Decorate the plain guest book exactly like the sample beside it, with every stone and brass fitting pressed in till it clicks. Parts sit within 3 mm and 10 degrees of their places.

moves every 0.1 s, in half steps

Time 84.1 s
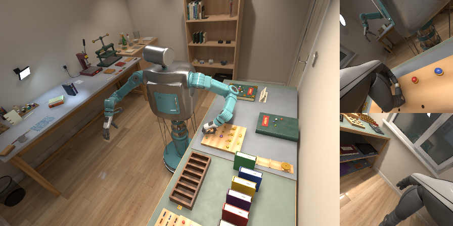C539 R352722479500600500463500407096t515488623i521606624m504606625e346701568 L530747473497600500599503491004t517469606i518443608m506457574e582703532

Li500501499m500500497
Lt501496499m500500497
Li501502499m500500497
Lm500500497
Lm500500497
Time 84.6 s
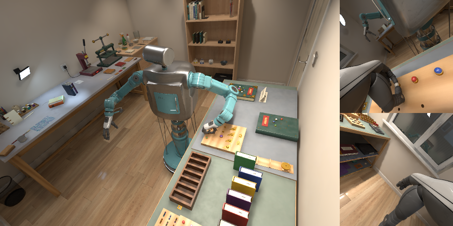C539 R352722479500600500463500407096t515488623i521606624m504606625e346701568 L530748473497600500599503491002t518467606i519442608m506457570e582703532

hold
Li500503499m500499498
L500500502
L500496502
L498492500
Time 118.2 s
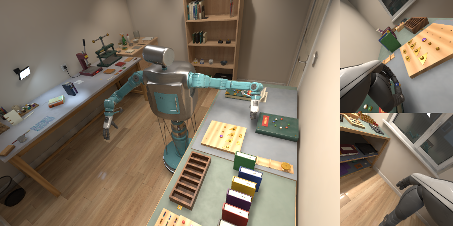C539 R352722479500600500463500407096t515488623i521606624m504606625e346701568 L613732487498600497515504599002t518467606i519443608m507456567e571699561

L626502486500420498500
L628502485502420498500
L628502485501422496500
L626502486501422496500
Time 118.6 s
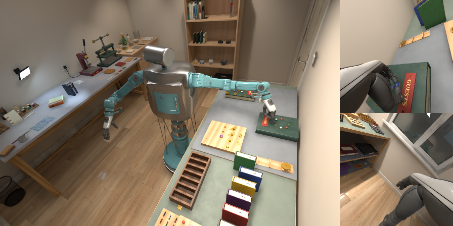C539 R352722479500600500463500407096t515488623i521606624m504606625e346701568 L640732484500600497459503591002t518467606i519443608m507456567e577697554

L626502486502420498500
L625504484502420498500
L609508485501422496500
L582514489501422496500
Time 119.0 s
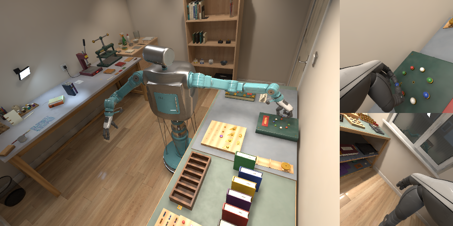C539 R352722479500600500463500407096t515488623i521606624m504606625e346701568 L664733481502600498416503555002t518466606i519443608m507456567e585694540

L550518493501430496500
L525516494502444498500t500499500i500504498
L509510496502464498500
L503504497502484498500
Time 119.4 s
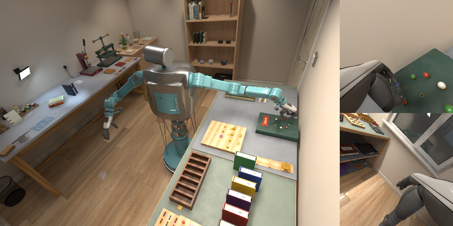C539 R352722479500600500463500407096t515488623i521606624m504606625e346701568 L669736480503600499403503523002t518467607i518443608m507456567e587695532

hold
hold
hold
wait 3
L496512491
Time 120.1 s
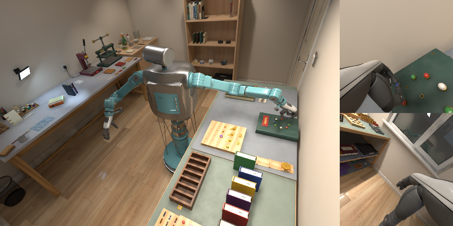C539 R352722479500600500463500407096t515488623i521606624m504606625e346701568 L669736480503600499403504522002t518467607i518443608m507456567e587695532

L494524483
L495524487
L499516494
L500512500
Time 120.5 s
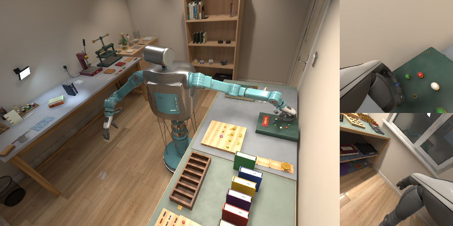C539 R352722479500600500463500407096t515488623i521606624m504606625e346701568 L668740477503600499403504522002t518467607i518443608m507456567e587696530

L500512500
hold
hold
hold
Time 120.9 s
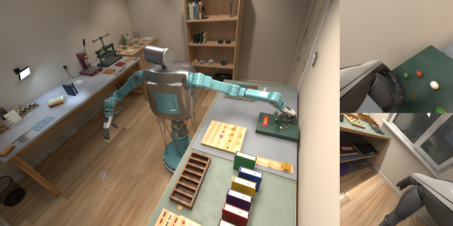C539 R352722479500600500463500407096t515488623i521606624m504606625e346701568 L668742477503600499403504522002t518467607i518443608m507456567e586697530

hold
Li500503498
L500502500t500499500i500501500
Lt500501500i500499500
L500498500t500502500
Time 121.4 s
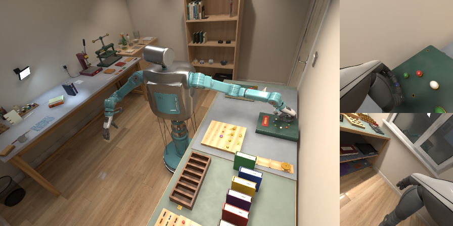C539 R352722479500600500463500407096t515488623i521606624m504606625e346701568 L668742477503600499403504522003t518467607i518442609m507456567e586697530

L500494500t500502500i500498500
L500490500t500503500i500497500
L498480498t500506500i499493499m500500501
L494472499500502500500i499492499m500500504
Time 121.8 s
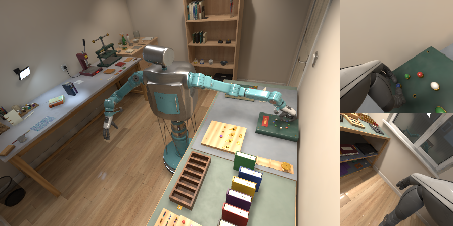C539 R352722479500600500463500407096t515488623i521606624m504606625e346701568 L668740477503600499403504522009t518471607i518438608m507456567e587696530

L475468498500512500500m500500505
L450468497500526500500m500500505
L419474494500544500500
L393482492500558500500t500499500
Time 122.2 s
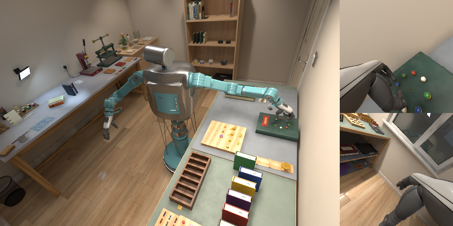C539 R352722479500600500463500407096t515488623i521606624m504606625e346701568 L658733477504600498408504539015t518474607i517432608m507457573e584698539

L381492490500564502500
L379496491500566502500m500500501
L379500491500566502500
L379502491500566502500
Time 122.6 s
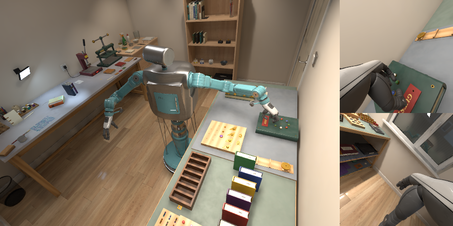C539 R352722479500600500463500407096t515488623i521606624m504606625e346701568 L636732475503600498431504573015t518474607i517432608m507457574e576700553

L379502491500566502500
L378502489500566502500
L378502489501566504500e475512518
L378502489499566504500e475520508
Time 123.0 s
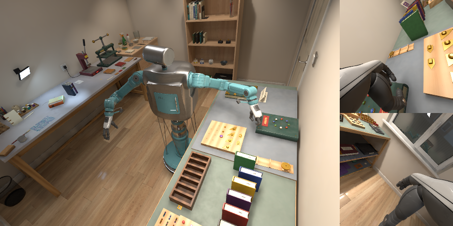C539 R352722479500600500463500407096t515488623i521606624m504606625e346701568 L610732474502600497472503596014t518474607i517432608m507457574e570701560

L378500489498566502500e483512506
L379500491500566502500e495502505
L379502491500566502500
L380502488500566502500
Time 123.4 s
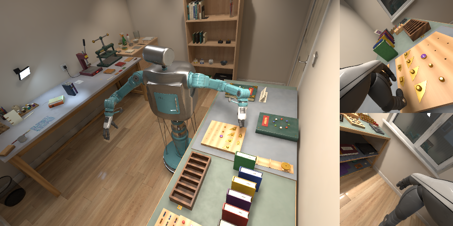C539 R352722479500600500463500407096t515488623i521606624m504606625e346702568 L582732472500600497524503597014t518474607i517432608m507457574e568702562

L383512490500566502500
L391526490500566502500
L423538493500566502500
L456544496500562502500
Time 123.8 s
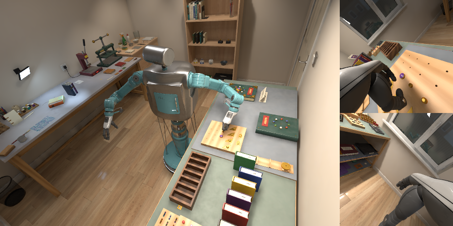C539 R352722479500600500463500407096t515488623i521606624m504606625e346701568 L560737471498600497566503575014t518474607i517432608m507457574e571702557

L481536498500552502500
L493520497500538502500
L500508498500520500500
L502504500500506500500
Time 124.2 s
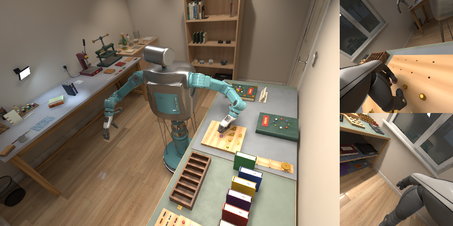C539 R352722479500600500463500407096t515488623i521606624m504606625e346701568 L558742471497600498585503553014t518474607i517432608m507457574e576702551

L500500500
hold
hold
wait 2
L496512509t500495499i501505500
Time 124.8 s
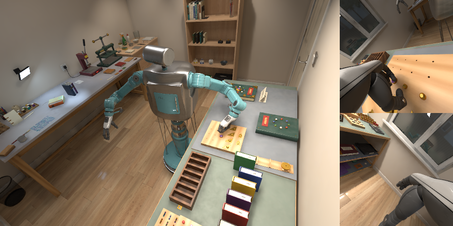C539 R352722479500600500463500407096t515488623i521606624m504606625e346701568 L558742471497600498585504553014t518474607i517432608m507457574e576702551

L493522516
L495526513t500496500i500505500
L497524507i500505500
L500516500t500499500i500505500
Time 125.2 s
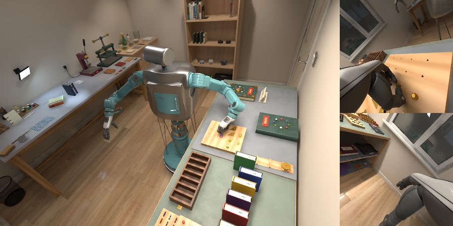C539 R352722479500600500463500407096t515488623i521606624m504606625e346701568 L557747473497600498585503553007t518469607i518438608m507457574e573703554

L500506500t500498500i501505500
L500502500t500497500i501505500
Lt500497500i501505500
Lt500501500i500501500
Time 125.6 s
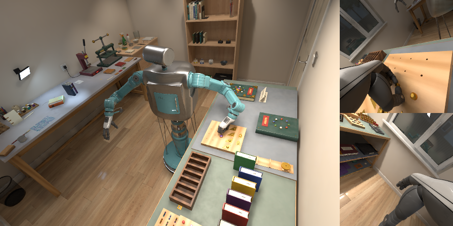C539 R352722479500600500463500407096t515488623i521606624m504606625e346701568 L556747473497600498585504553002t518467606i519443608m507457574e573703554

Lt500499499i500502499m500500498
Lm500500497
Lt500497499i500502499m500500497
Li500503499m500500497
hold
Lm500500497
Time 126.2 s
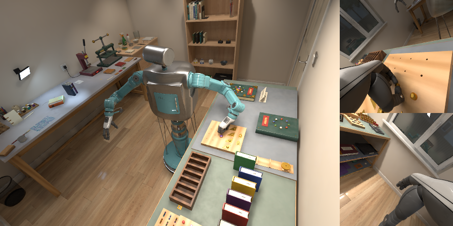C539 R352722479500600500463500407096t515488623i521606624m504606625e346701568 L556748473497600498585504553001t518466606i519444608m507456569e573703554

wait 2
L502500500m500500498
L502496500
L500492500
L500488500
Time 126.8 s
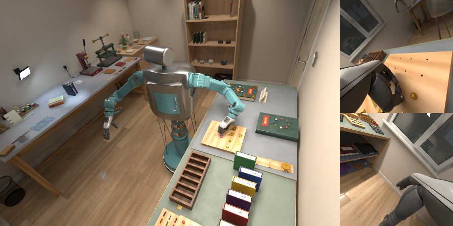C539 R352722479500600500463500407096t515488623i521606624m504606625e346701568 L557747473497600498585503553001t518466606i518444608m507456567e573703554

L500480500
L500470500
L508458500500494500500
L523454501500486500500
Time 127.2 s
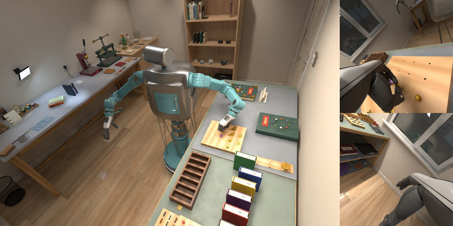C539 R352722479500600500463500407096t515488623i521606624m504606625e346701568 L557742473497600498585503553001t518466606i518444608m507456566e575701554

L560454501500478500500
L597458502500474500500
L620472503500470500500
L628488504500470500500e507502486
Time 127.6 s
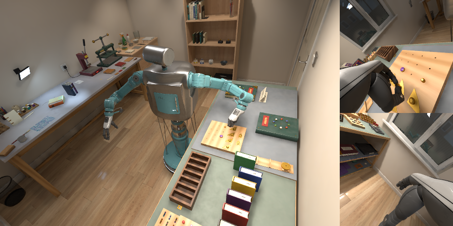C539 R352722479500600500463500407096t515488623i521606624m504606625e346701568 L575732473497600497573504569001t518466606i518444608m507456566e577697555

L628498505500470500500e504516474
L628502505502468500500
L628502505502468498500
L628502504500470498500
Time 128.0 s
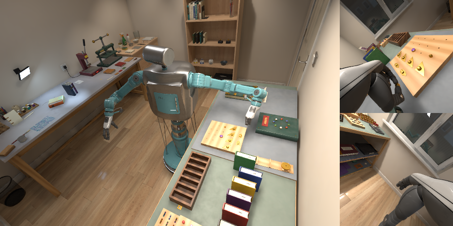C539 R352722479500600500463500407096t515488623i521606624m504606625e346701568 L602732474497600497555504583001t518466606i518444608m507456566e580698549

L628502504500470498500
L624504504502468498500
L599510504502468498500
L568514503502470498500
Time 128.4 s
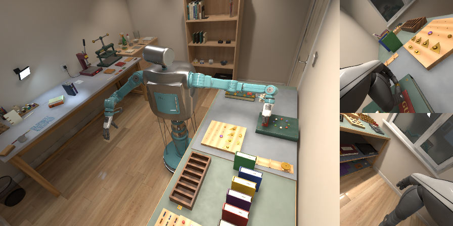C539 R352722479500600500463500407096t515488623i521606624m504606625e346701568 L627733474497600496535504593001t518466606i518444608m507456566e586693541

L537514502501476496500
L518512500501482496500
L506508499500490498500
hold
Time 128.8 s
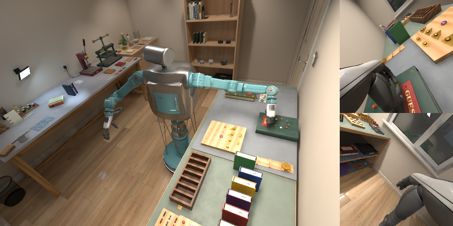C539 R352722479500600500463500407096t515488623i521606624m504606625e346701568 L632735474499600496523504597001t518466606i518444608m507456566e585694540

hold
hold
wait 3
L490510502
L482518502
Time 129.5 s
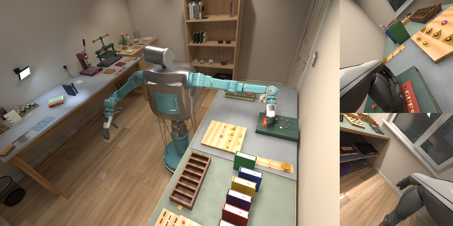C539 R352722479500600500463500407096t515488623i521606624m504606625e346701568 L632736474499600496522504597001t518466606i518444608m507456566e585695541

L486518501
L496514501
L500514500
L500514500
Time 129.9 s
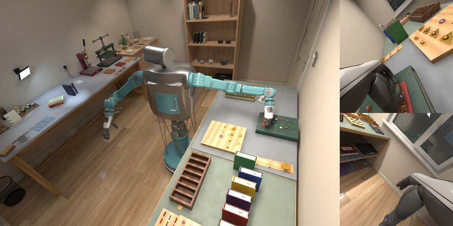C539 R352722479500600500463500407096t515488623i521606624m504606625e346701568 L630739474499600496522504597001t518466606i518444608m507456566e583697542

L500510498
hold
L500502500
L500502500
